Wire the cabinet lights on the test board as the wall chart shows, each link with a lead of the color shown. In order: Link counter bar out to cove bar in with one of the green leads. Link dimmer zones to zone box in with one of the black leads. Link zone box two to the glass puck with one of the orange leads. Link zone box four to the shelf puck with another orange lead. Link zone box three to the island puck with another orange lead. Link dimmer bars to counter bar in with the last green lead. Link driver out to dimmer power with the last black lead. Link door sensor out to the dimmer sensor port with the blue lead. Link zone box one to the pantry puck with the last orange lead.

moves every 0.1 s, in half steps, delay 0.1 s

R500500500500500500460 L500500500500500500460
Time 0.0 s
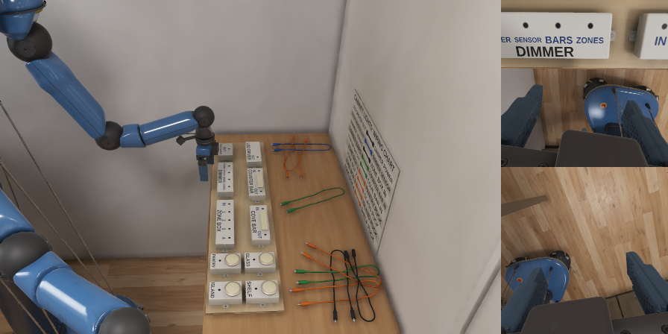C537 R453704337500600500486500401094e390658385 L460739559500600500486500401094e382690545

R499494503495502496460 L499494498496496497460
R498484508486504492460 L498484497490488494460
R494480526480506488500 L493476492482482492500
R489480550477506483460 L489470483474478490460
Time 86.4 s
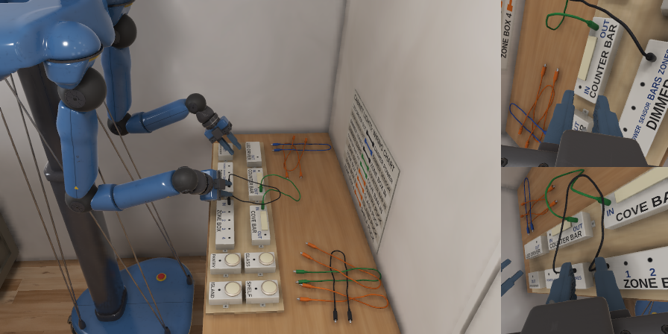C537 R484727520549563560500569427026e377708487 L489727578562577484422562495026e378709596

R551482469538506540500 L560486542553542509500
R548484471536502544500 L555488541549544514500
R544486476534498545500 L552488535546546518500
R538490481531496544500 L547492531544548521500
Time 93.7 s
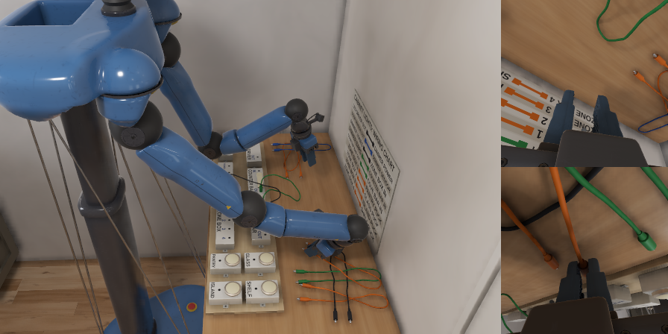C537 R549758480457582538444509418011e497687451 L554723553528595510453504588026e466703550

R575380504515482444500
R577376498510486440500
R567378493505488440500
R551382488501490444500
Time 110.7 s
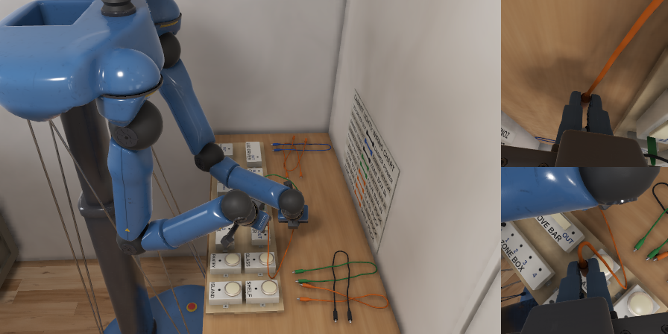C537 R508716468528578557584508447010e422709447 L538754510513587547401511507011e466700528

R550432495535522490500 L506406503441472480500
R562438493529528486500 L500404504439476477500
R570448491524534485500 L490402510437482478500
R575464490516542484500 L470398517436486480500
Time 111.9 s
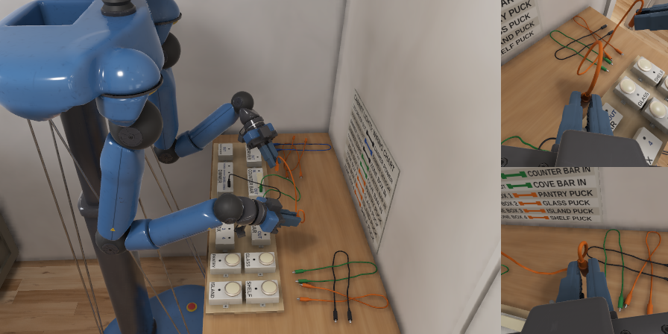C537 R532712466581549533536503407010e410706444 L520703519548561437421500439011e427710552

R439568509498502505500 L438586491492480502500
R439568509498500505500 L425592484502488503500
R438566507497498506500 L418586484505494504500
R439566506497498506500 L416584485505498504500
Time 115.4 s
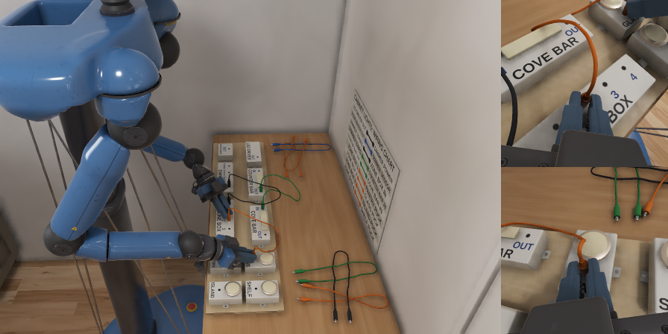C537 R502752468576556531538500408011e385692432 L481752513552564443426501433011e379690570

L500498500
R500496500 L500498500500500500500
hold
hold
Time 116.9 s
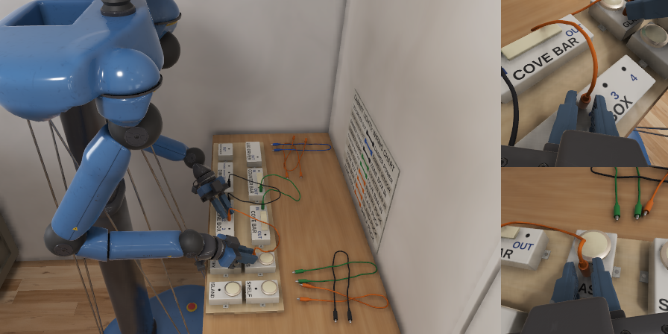C537 R503752468575558531538500408020e385692432 L482752513552565444426500433020e379690571

R494496497 L496498505
R480488493 L485490515501502502500
R466480489 L477482524
R459476484500498500500 L472476527
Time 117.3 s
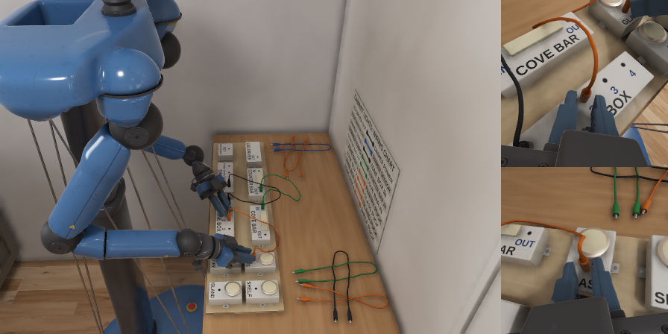C537 R500751467575558531538500408020e383691432 L480750515551565443426500433020e377689567

R458476482497498499500 L471476530
R469472485488492495500 L485468531510506494500
R491466489471480493500 L510452534532520484500
R510462490458470491506 L537448546547528478506
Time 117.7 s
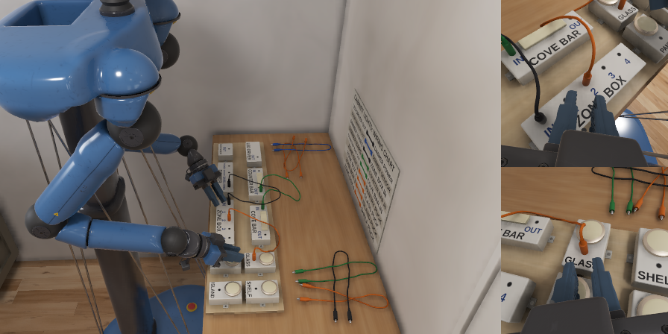C537 R492744463575559530542492410020e374684438 L475744522551567446423507436020e369683546

R521464488454468491500 L571458559551522476500
R531466485451468490500 L592468568548512476500
R540470482453468490500 L596472570545506477500
R549470477453468490500 L594474574545502482500
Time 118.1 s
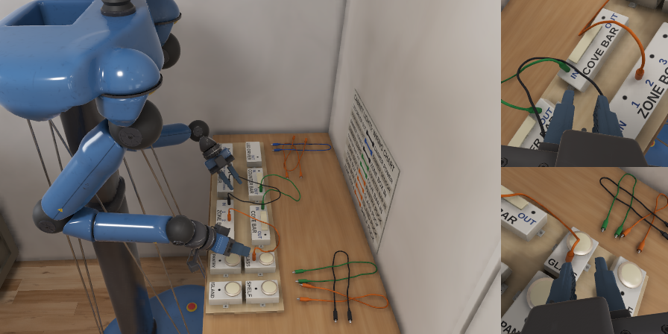C537 R497737461572564527561459432026e375685444 L491735535557574465420541457026e376690545

R557472475453468490500 L591474578544498485500
R562474472453468490500 L588476584543496487500
R568476469451470490500 L582480590544494492500
R569478468452470492500 L577482594544490496500
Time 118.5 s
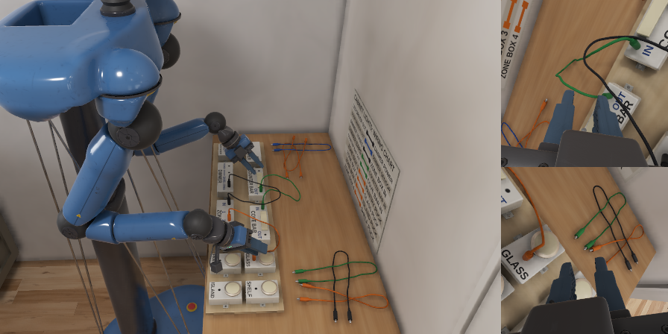C537 R510731455572566521569435468026e386694448 L510729553565575491425561474026e392700546

R571480467452470497500 L576482595544488501500
R571480463452468499500 L574484596544488505500
R570482461453468501500 L572486597543486508500
R568484462452468504500 L573486599543484511500
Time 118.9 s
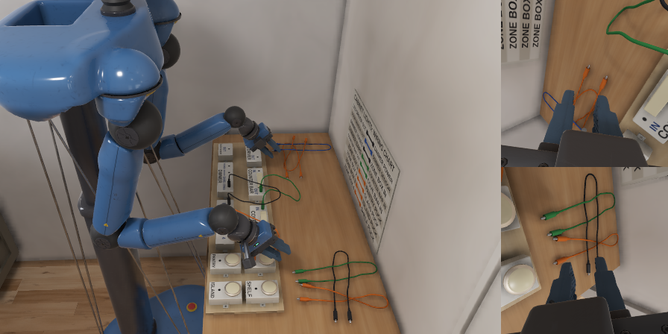C537 R526726447570571513570429511026e406704448 L526726575563575521425566489026e412707549

R566486463454468507500 L574486596542484513500
R565488464456466511500 L574488596543484520500
R562488468458464514500 L574490596542482527500
R559490470461464520500 L575490593542480534500
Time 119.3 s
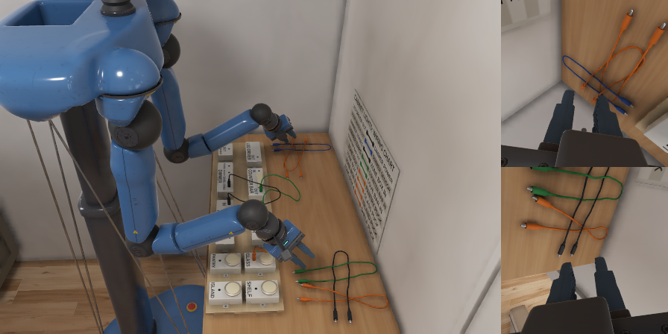C537 R541723439562578504566445551026e428709446 L542723597549571551418557500026e436710553

R552492474463464523500 L576492588544480542500
R544494480466462526500 L571492578542484547500
R535496485471462530500 L559492561540488551500
R524496489475464530500 L542494543535490554500
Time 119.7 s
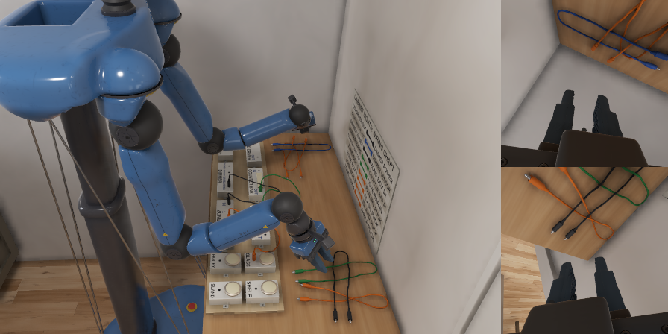C537 R551722434549587498556470578026e452709443 L556722614522563574405531502026e466703558

R512496493481468527500 L527496524530492550500
R503498496488476520500 L514496508521496538500
R499498498495488512500 L504496500511498519500
L499498498503500505500
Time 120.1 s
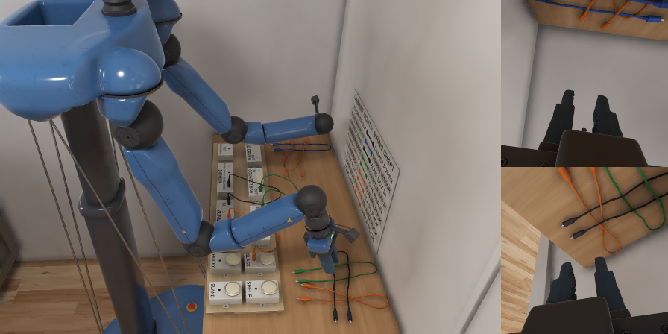C537 R555722432531595494538493592026e466705442 L562721621495547588400493498026e485693559

hold
hold
hold
hold
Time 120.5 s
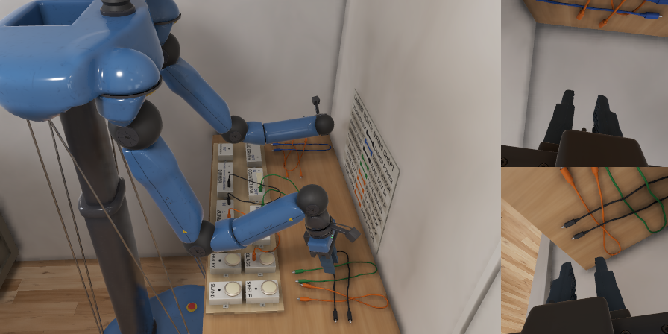C537 R554721432530595494538494592026e467705442 L562721621495547588400492498026e486693559

L501500502
hold
L498500501
hold
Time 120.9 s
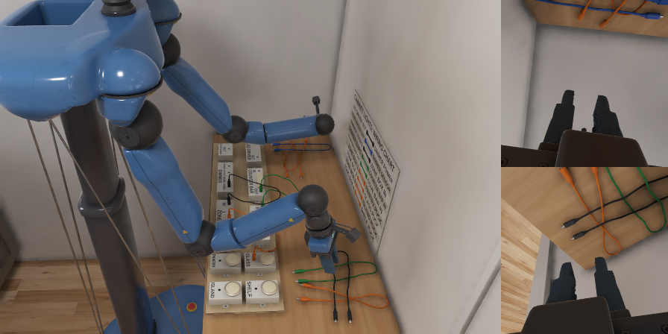C537 R554722432530595494538494592026e467705442 L562721621495547588400492498026e486692559

hold
hold
B499505500
B498516500
B497528500
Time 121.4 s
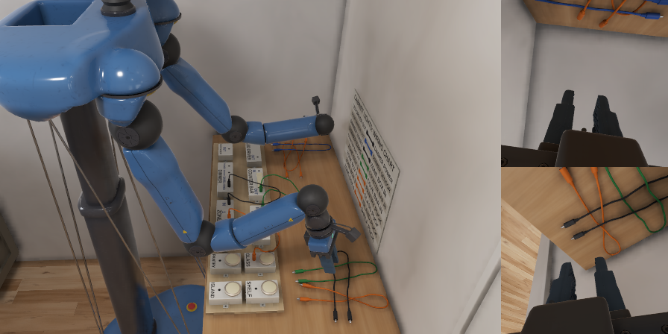C537 R554722433530595494538493592026e467705443 L562721621495547588400492498026e486693560

B496538500
B495545500
B494548500
B494545500
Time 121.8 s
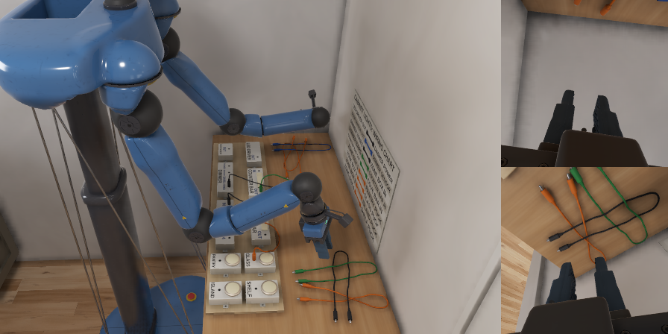C537 R552722448530595494538493592026e465705458 L560721637495547588400492498026e483693575

R500500496 B495539500
B497529500
B498518500
hold
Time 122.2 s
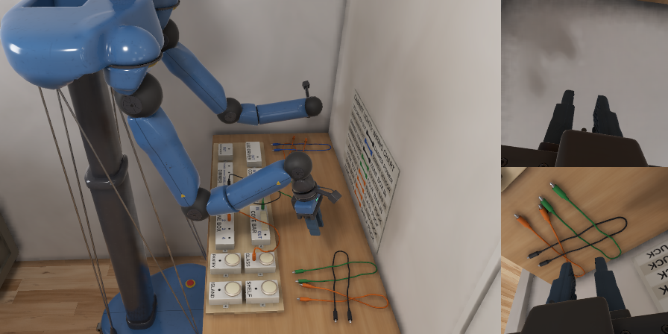C537 R549721467530595494538494592026e462705476 L556721656495547588400492498026e480693593

hold
hold
hold
hold
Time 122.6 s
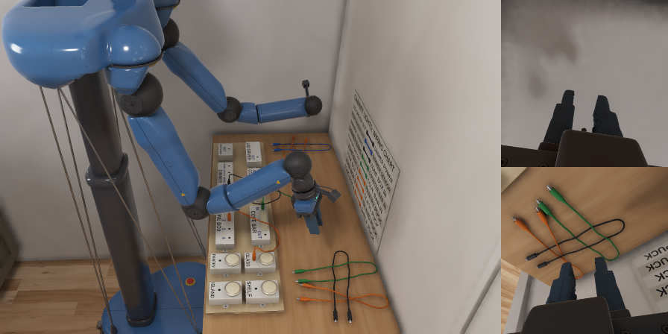C537 R549722467530595494538494592026e462705477 L557721656495547588400492498026e480693594

hold
L505526493491504500500
L514554476480510502500
L521582468473516501500
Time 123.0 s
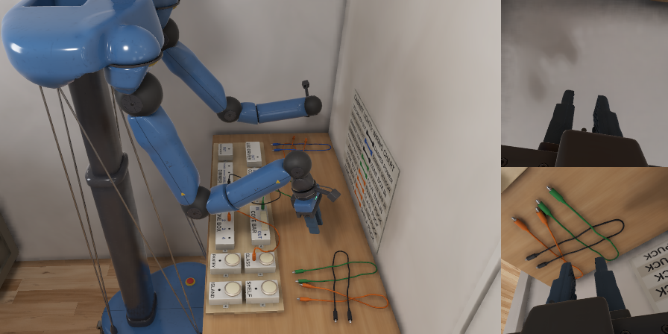C537 R549721468530595494538494592026e462705477 L557723656496549587400492500026e480693594

L525602468469520501500
L521612477467520498500
L517608489468518495500
L509588500474514494500
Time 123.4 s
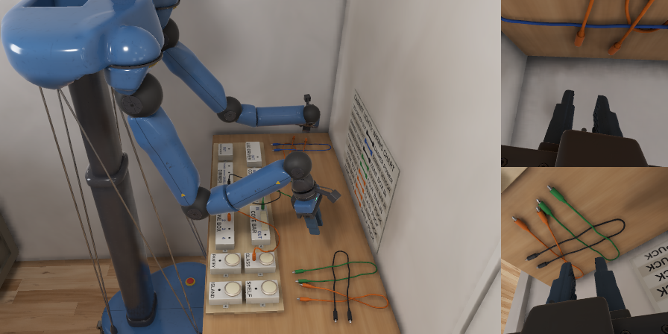C537 R549722467530595494538494592026e462705477 L562744649506567574401493515026e480693595

L506560506482508492500
L502530503490504494500
hold
hold
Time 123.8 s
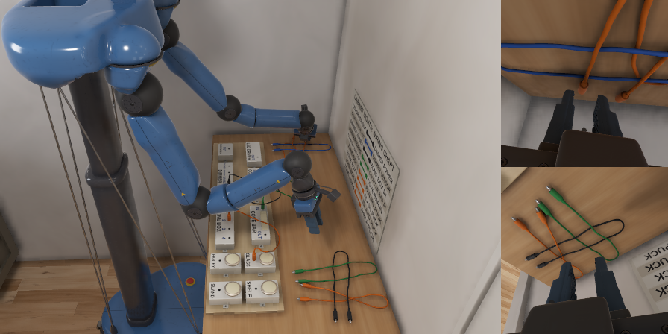C537 R549721468530595494538494592026e462705477 L563759650514577563402500522026e479693598

L500500500
hold
hold
L504508507
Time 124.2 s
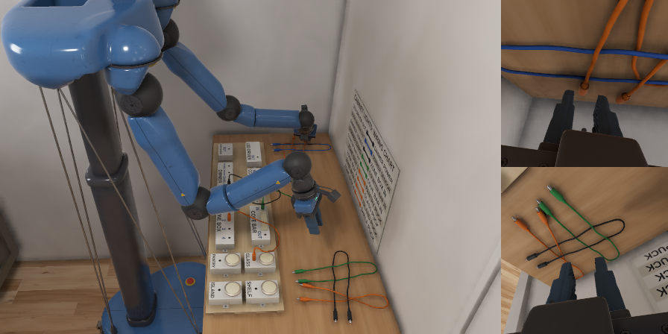C537 R549721468530595494538494592026e462705477 L563759649514577563402500522026e479693598

L506518510
L506520515
L504520516
L504512511
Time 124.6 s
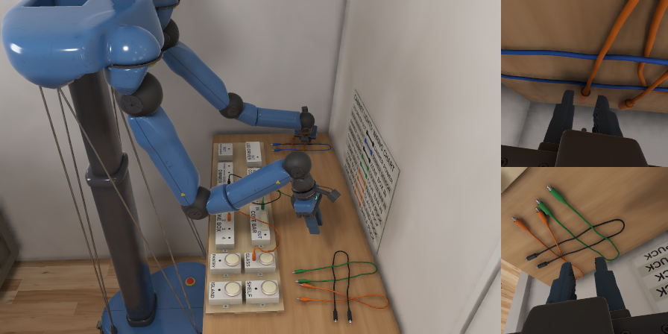C537 R549721468530595494538494592026e462705477 L564762652514577563402500522026e482690599

L500508504
L499504503
L499502503500500500475
hold
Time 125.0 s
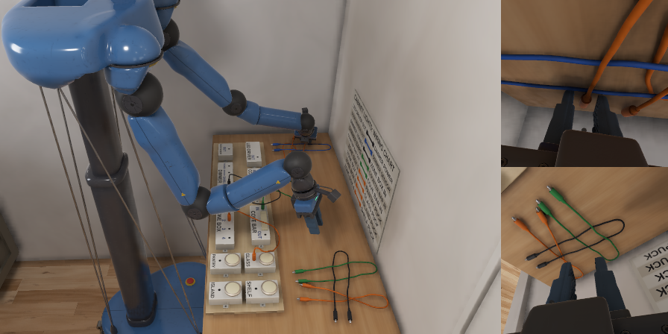C537 R549721468530595494538494592026e462705477 L565764653514577563402500522026e485688600

hold
hold
hold
hold
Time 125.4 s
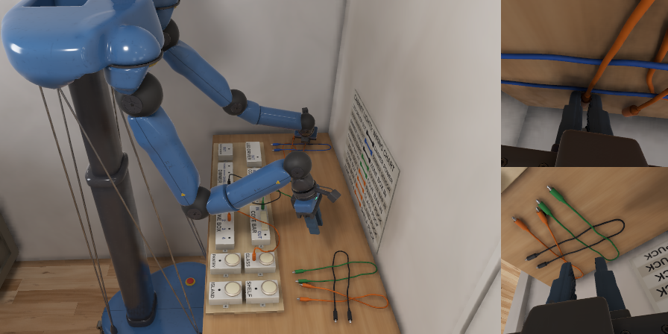C537 R549721468530595494538494592026e462705477 L565764654514577563402500522010e485688601

hold
hold
hold
L502482499492486490500
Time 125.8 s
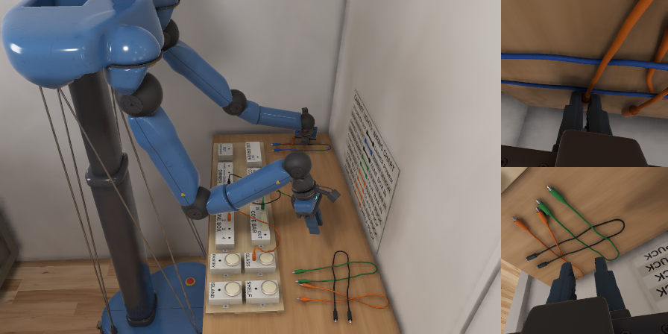C537 R549721468530595494538494592026e462705477 L565764654514577563402500522010e485688601

L503460498486470478500
L505438497479458470500
L506424494474452466500
L509412491470450462500
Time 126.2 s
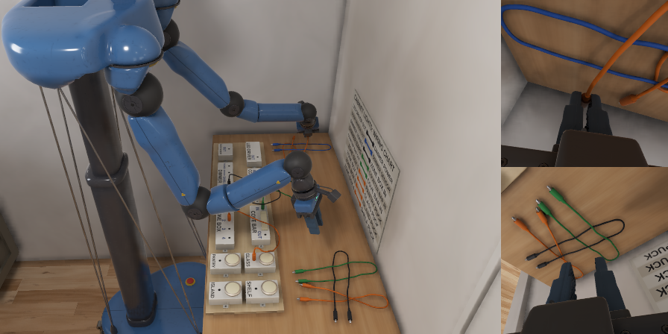C537 R549722468530595494538494592026e462705477 L566754653514582556402519496009e482690601

L510404490467452461500
L509398488464456460500
L507398484464460460500
L504402482466466464500
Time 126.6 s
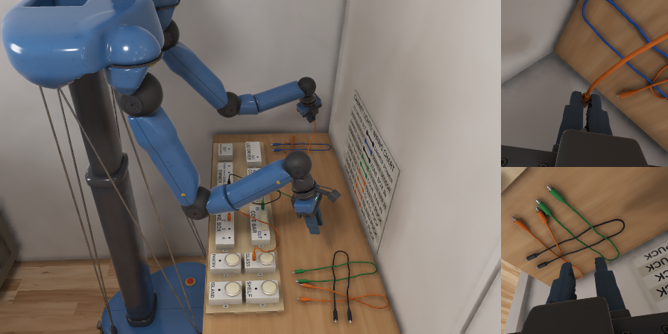C537 R549721468530595494538494592026e462705477 L568736651521588542416539461009e479692603

L501406481468472467500
L499414482472478470500
L497424483476484474500
L495430482478488478500
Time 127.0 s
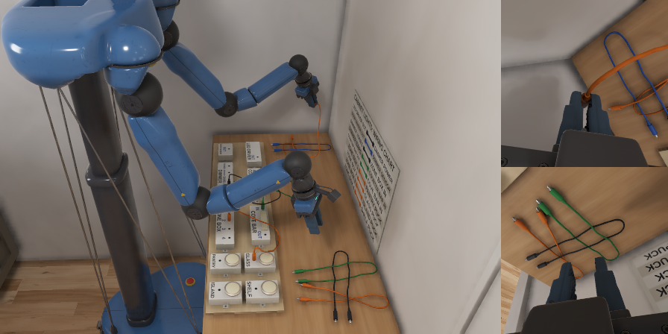C537 R549721468530595494538494592026e462705477 L568713646538589526441545433009e477693605

L495432482478490478500
L494434481479492479500
L491436480479492479500
L489436481480494481500
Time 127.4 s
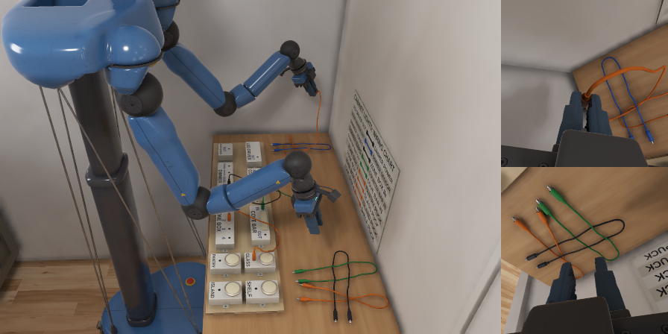C537 R549721468530595494538494592026e462705477 L566698642551585516454542422009e475694607

L488436479482496480500
L488436479482496480500
L488436479483498482500
L486436478483498482500
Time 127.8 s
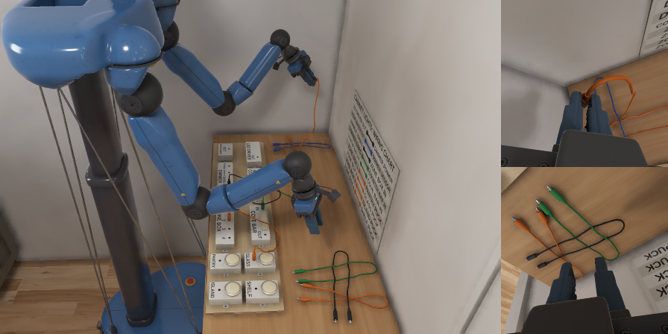C537 R549721468530595494538494592026e462705477 L564684637563577506463537415009e474694609

L486438478483498482500
L484438479484500484500
L483438477484502484500
L483438477486502483500
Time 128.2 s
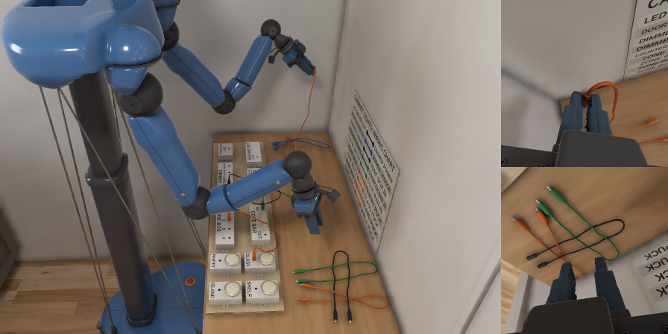C537 R549721468530595494538494592026e462705477 L560670632573569498468531410009e474693611

L481438478486502483500
L479438479486502483500
L479440479486502483500
L479440479484502484500
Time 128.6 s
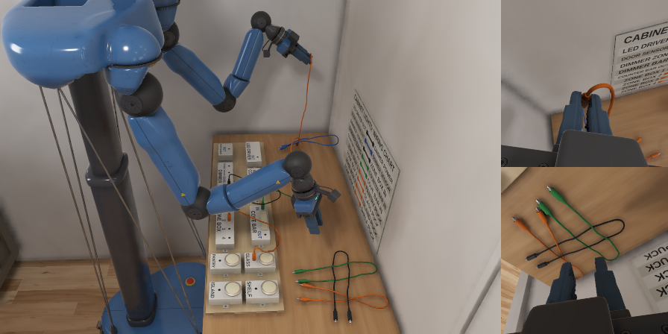C537 R549721468530595494538494592026e462705477 L556657627581558490471525408009e474692614

L478440478485504485500
L479440479487504484500
L478440480487504484500
L479440482485504485500
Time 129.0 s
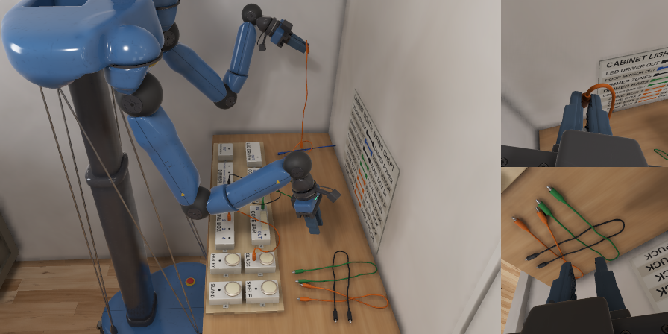C537 R549721468530595494538494592026e462705477 L551643623587546483472518406009e475691617

L480440484485504485500
L481436486482504485500
L485438490479504487500
L490440494478502489500
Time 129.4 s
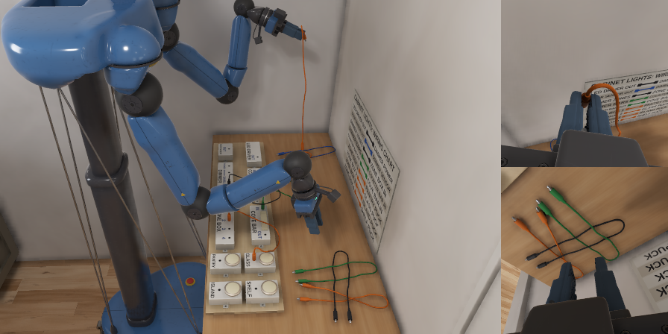C537 R549721468530595494538494592026e462705477 L547630619591534475471509405009e476688621

L495448498479502491500
L497470499
L500492500496502497500
hold
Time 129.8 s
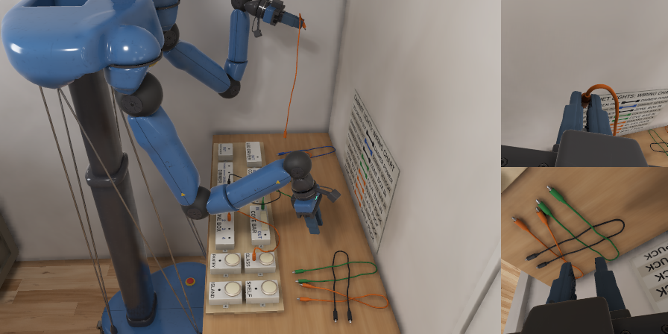C537 R549721468530595494538494592026e462705477 L546621619592526471470500405009e478684626

hold
hold
hold
L499498498
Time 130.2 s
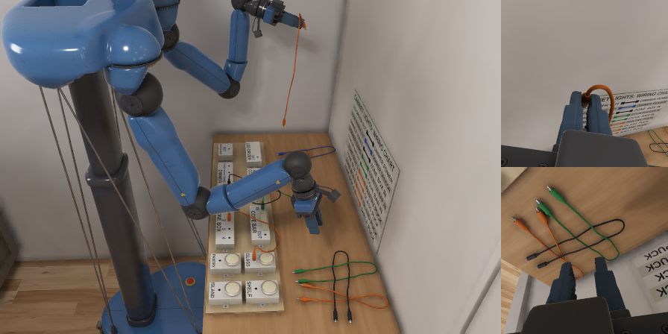C537 R549721468530595494538494592026e462705477 L546621619592525470469500405009e478684626

hold
L499498498
hold
hold
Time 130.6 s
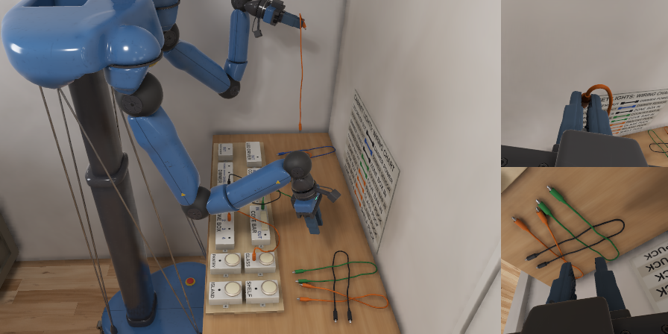C537 R549721468530595494538494592026e462705477 L546621619592525470469500405009e478684626

hold
hold
hold
hold
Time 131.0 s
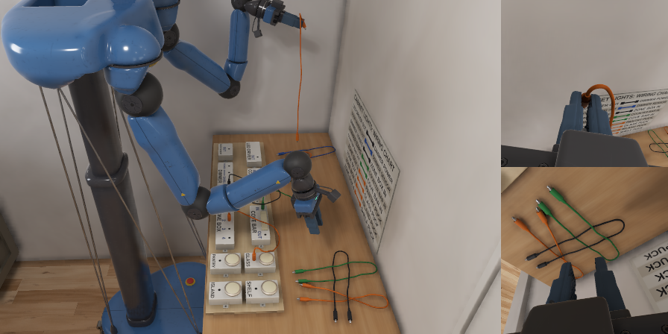C537 R549721468530595494538494592026e462705477 L546621619592525470469500405009e478684626

hold
hold
hold
hold
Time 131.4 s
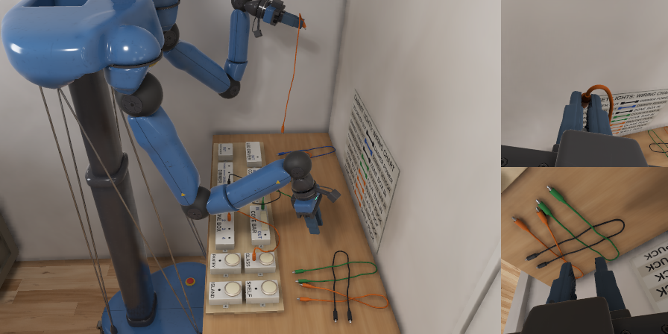C537 R549721468530595494538494592026e462705477 L546621619592525470469500405009e478684626

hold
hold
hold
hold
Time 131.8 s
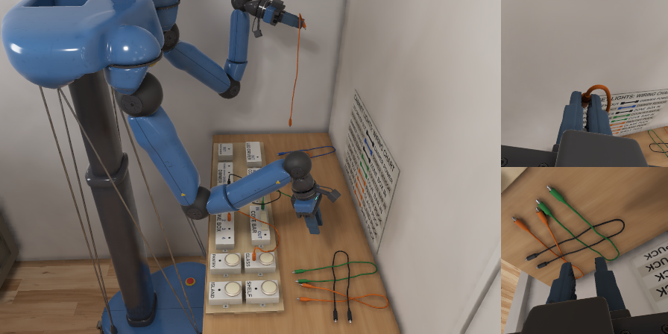C537 R549721468530595494538494592026e462705477 L546621619592525470469500405009e478684626

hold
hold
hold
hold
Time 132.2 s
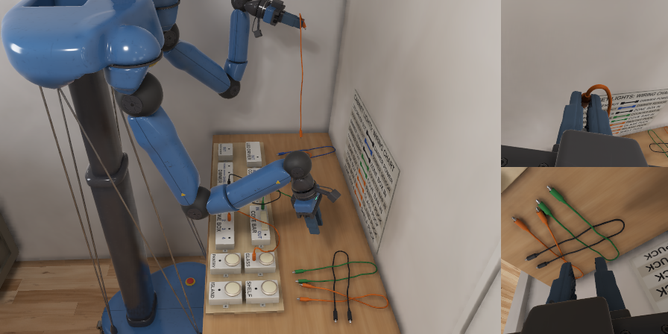C537 R549721468530595494538494592026e462705477 L546621619592525470469500405009e478684626

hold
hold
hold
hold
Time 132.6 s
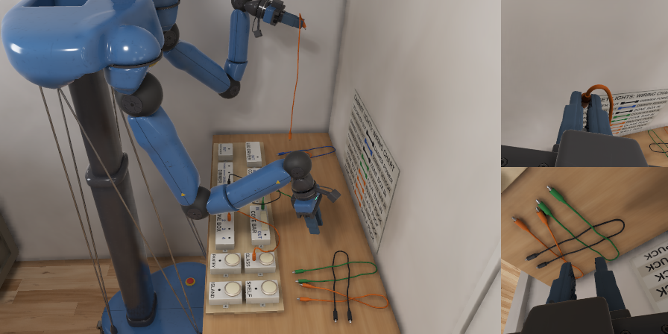C537 R549721468530595494538494592026e462705477 L546621619592525470469500405009e478684626

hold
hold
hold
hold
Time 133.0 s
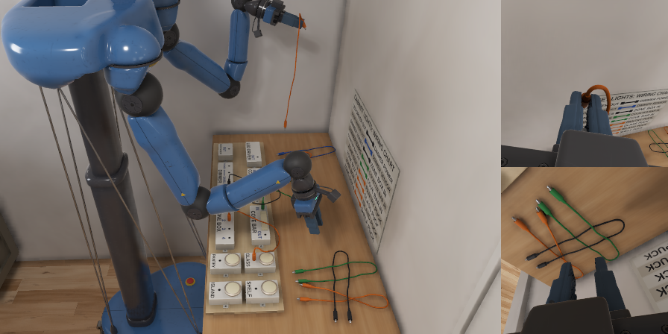C537 R549721468530595494538494592026e462705477 L546621619592525470469500405009e478684626

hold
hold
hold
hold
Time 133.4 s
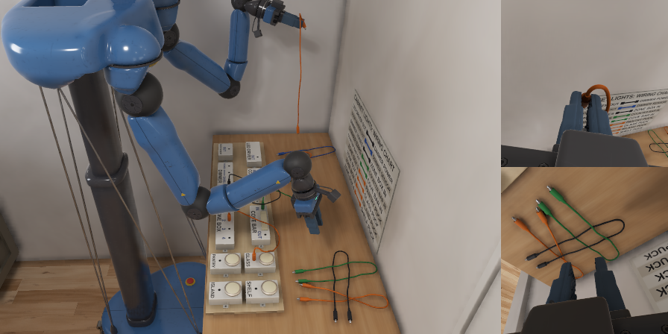C537 R549721468530595494538494592026e462705477 L546621619592525470469500405009e478684626

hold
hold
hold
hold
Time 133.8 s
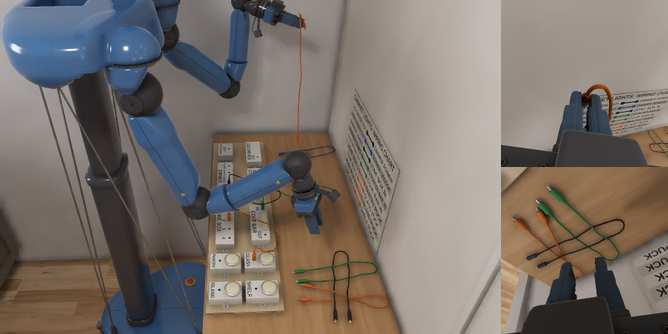C537 R549721468530595494538494592026e462705477 L546621619592525470469500405009e478684626

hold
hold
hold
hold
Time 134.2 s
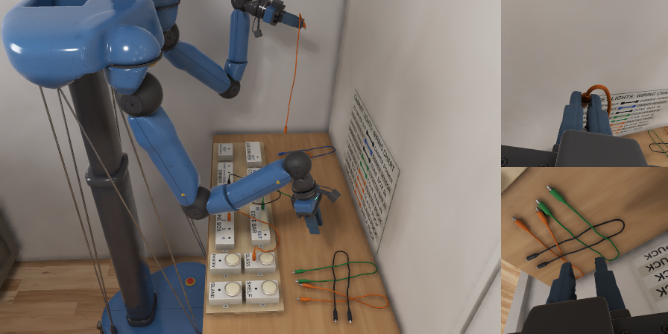C537 R549721468530595494538494592026e462705477 L546621619592525470469500405009e478684626

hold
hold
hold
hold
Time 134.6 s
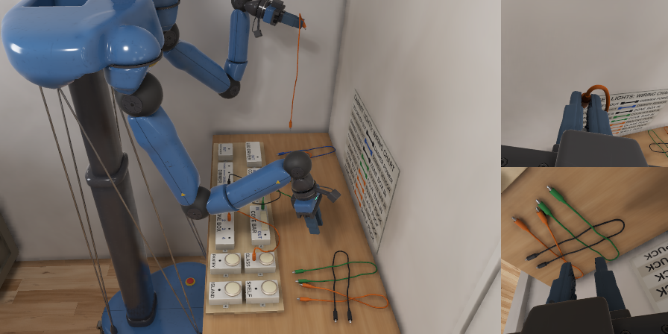C537 R549721468530595494538494592026e462705477 L546621619592525470469500405009e478684626

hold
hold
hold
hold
